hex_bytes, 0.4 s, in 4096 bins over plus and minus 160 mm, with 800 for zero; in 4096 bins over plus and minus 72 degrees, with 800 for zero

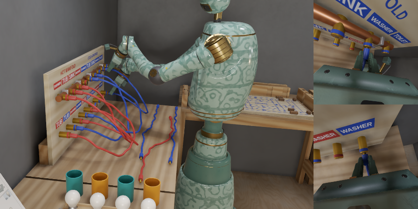R -243 547 1816, -52 85 5, 10 1 100, 15. L -248 382 1733, -52 76 39, 8 -41 91, 15. Base. Camera 1460, 2 32 95, 100 -6 0

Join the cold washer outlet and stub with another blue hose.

86780A847800800800FF58457E9839800800800FF5800800800
